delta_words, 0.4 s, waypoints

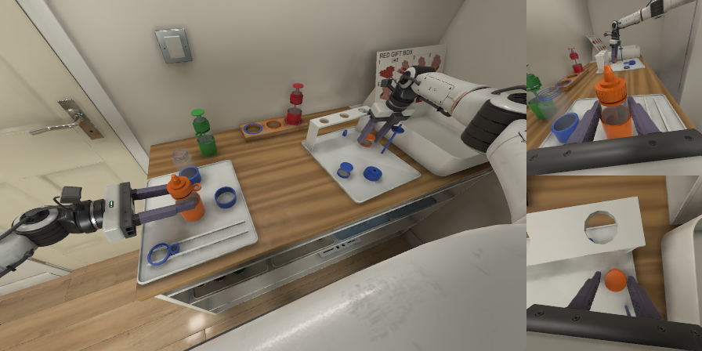R 437 448 595, -2 98 20, 100 0 10, 58. L -206 390 270, 85 27 46, 48 0 -88, 56. Base. Head -20 49. Camera 1340, 0 75 66, 100 0 0

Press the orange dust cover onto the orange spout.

R down 6 L right 0 close 10 B500500500
